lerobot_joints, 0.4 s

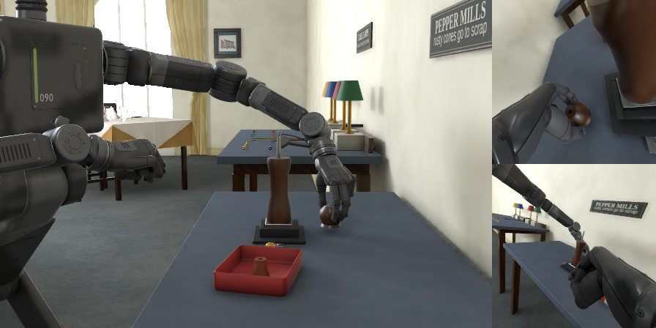R joints 44 50 -75 133 -141 21 -139, 280 36 165, -9 65 -75, 57 65 50, 0, tips 21 44 80, 17 48 124, 6 43 75, -10 41 66, -22 39 60. L joints 79 56 -103 67 122 -36 -49, 561 371 48, 0 0 -100, -76 65 0, 47, tips 15 -16 124, 24 -78 125, 6 -78 125, -10 -40 61, -21 -40 55. Torso joints 296. Base. Camera 975 -861 355, -46 88 -14, 89 46 -1
{"right_j1.pos": 43.6, "right_j2.pos": 49.6, "right_j3.pos": -75.3, "right_j4.pos": 133.5, "right_j5.pos": -141.5, "right_j6.pos": 21.1, "right_j7.pos": -139.1, "right_grip.pos": 0, "right_thumb_x.pos": 20.8, "right_thumb_y.pos": 44.1, "right_thumb_z.pos": 80.4, "right_index_x.pos": 17.2, "right_index_y.pos": 47.8, "right_index_z.pos": 124.5, "right_middle_x.pos": 5.8, "right_middle_y.pos": 43.2, "right_middle_z.pos": 74.7, "right_ring_x.pos": -10.3, "right_ring_y.pos": 40.6, "right_ring_z.pos": 66.4, "right_little_x.pos": -22.4, "right_little_y.pos": 38.9, "right_little_z.pos": 59.5, "left_j1.pos": 79.4, "left_j2.pos": 55.7, "left_j3.pos": -102.7, "left_j4.pos": 66.6, "left_j5.pos": 122.2, "left_j6.pos": -36.3, "left_j7.pos": -48.8, "left_grip.pos": 49, "left_thumb_x.pos": 15.1, "left_thumb_y.pos": -15.7, "left_thumb_z.pos": 124.3, "left_index_x.pos": 23.7, "left_index_y.pos": -77.9, "left_index_z.pos": 125.3, "left_middle_x.pos": 5.9, "left_middle_y.pos": -77.7, "left_middle_z.pos": 125.2, "left_ring_x.pos": -9.5, "left_ring_y.pos": -40.1, "left_ring_z.pos": 60.5, "left_little_x.pos": -20.6, "left_little_y.pos": -39.9, "left_little_z.pos": 54.6, "t1.pos": 296.4, "forward.pos": 0.0, "left.pos": 0.0, "turn_left.pos": 0.0}

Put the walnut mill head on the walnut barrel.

{"right_j1.pos": 43.6, "right_j2.pos": 49.6, "right_j3.pos": -75.3, "right_j4.pos": 133.4, "right_j5.pos": -141.5, "right_j6.pos": 21.1, "right_j7.pos": -139.1, "right_grip.pos": 0, "right_thumb_x.pos": 20.7, "right_thumb_y.pos": 44.2, "right_thumb_z.pos": 80.5, "right_index_x.pos": 16.4, "right_index_y.pos": 47.6, "right_index_z.pos": 124.3, "right_middle_x.pos": 5.8, "right_middle_y.pos": 43.2, "right_middle_z.pos": 74.7, "right_ring_x.pos": -10.2, "right_ring_y.pos": 40.5, "right_ring_z.pos": 66.9, "right_little_x.pos": -22.4, "right_little_y.pos": 38.9, "right_little_z.pos": 59.4, "left_j1.pos": 80.2, "left_j2.pos": 56.2, "left_j3.pos": -102.8, "left_j4.pos": 67.3, "left_j5.pos": 121.7, "left_j6.pos": -36.7, "left_j7.pos": -48.0, "left_grip.pos": 33, "left_thumb_x.pos": 16.1, "left_thumb_y.pos": -33.6, "left_thumb_z.pos": 121.3, "left_index_x.pos": 22.8, "left_index_y.pos": -69.2, "left_index_z.pos": 124.3, "left_middle_x.pos": 5.9, "left_middle_y.pos": -68.5, "left_middle_z.pos": 123.1, "left_ring_x.pos": -9.5, "left_ring_y.pos": -41.1, "left_ring_z.pos": 57.1, "left_little_x.pos": -21.2, "left_little_y.pos": -41.2, "left_little_z.pos": 51.3, "t1.pos": 296.4, "forward.pos": 0.0, "left.pos": 0.1, "turn_left.pos": 0.0}
